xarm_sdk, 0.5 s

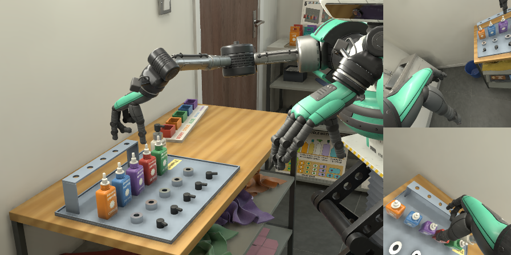R 672 -97 165, 0 0 -100, 82 -57 0, 50, tips 15 7 127, 17 89 128, 5 53 106, -10 40 66, -22 39 59. L 370 364 274, 0 0 -100, -100 0 0, 96, tips 15 12 123, 21 -106 124, 4 -106 125, -13 -107 122, -28 -104 102. Base. Camera 694 1148 636, -14 -93 -34, -99 16 -3
right.set_servo_cartesian([671.5, -96.6, 165.0, 179.9, 0.2, 55.0])
right.set_gripper_position(440)
right.move_thumb(14.7, 6.7, 126.8)
right.move_index(17.1, 89.5, 127.7)
right.move_middle(4.6, 53.3, 106.0)
right.move_ring(-9.8, 40.2, 65.9)
right.move_little(-21.6, 39.4, 59.2)
left.set_servo_cartesian([370.3, 363.7, 274.3, 180.0, 0.0, -90.1])
left.set_gripper_position(850)
left.move_thumb(15.0, 12.0, 123.1)
left.move_index(21.1, -105.7, 124.2)
left.move_middle(3.9, -106.2, 125.3)
left.move_ring(-12.6, -106.9, 121.5)
left.move_little(-28.1, -104.4, 102.2)
base.move(0.0, 0.0, 0.0)

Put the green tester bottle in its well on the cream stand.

right.set_servo_cartesian([671.4, -96.7, 165.1, 179.9, 0.2, 55.0])
right.set_gripper_position(850)
right.move_thumb(15.5, -12.5, 123.4)
right.move_index(23.1, 105.0, 124.8)
right.move_middle(6.6, 106.8, 124.8)
right.move_ring(-9.9, 39.7, 65.3)
right.move_little(-21.4, 39.1, 59.3)
left.set_servo_cartesian([370.2, 363.5, 274.4, 180.0, 0.0, -90.0])
